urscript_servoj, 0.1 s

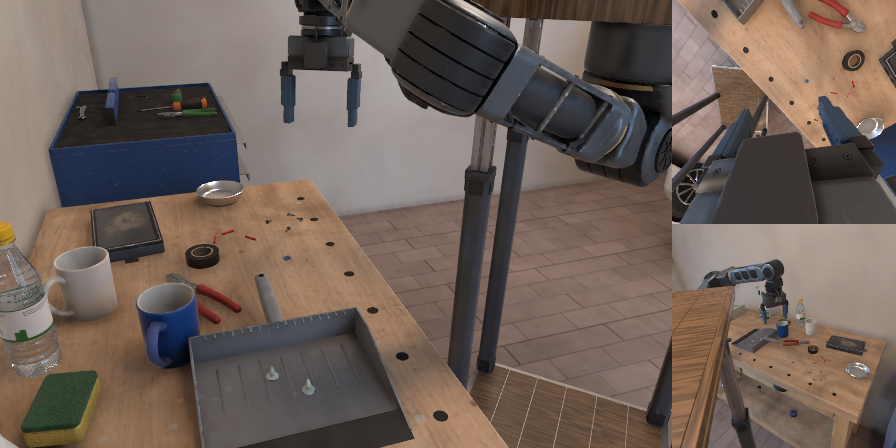R joints 23 111 72 107 68 106 30, 441 -441 1164, 12 3 -99, 27 -96 0, 94. Torso joints 271. Camera 1210 -6 1401, -79 -42 -44, -47 88 0
servoj([0.3932, 1.9438, 1.2572, 1.8649, 1.1863, 1.8526, 0.5305])
rq_move(0)
set_torso([0.271])

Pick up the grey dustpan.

servoj([0.3230, 1.9181, 1.3118, 1.8697, 1.2523, 1.8498, 0.5381])
